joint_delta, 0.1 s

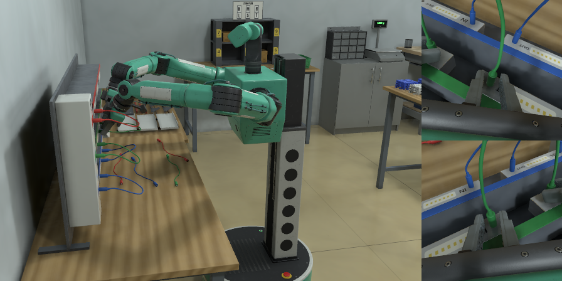R joints 106 4 -94 70 -89 65 -108, 713 143 299, 40 34 -85, -3 93 36, 24. L joints 120 51 -114 96 -79 52 -131, 710 260 297, 52 -32 -79, 1 93 -37, 24. Torso joints 563. Base. Camera 624 1912 822, -18 -92 -33, -98 19 0

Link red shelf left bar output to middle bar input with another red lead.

R509510503525504510516500 L511514503517504514505500 B500500500
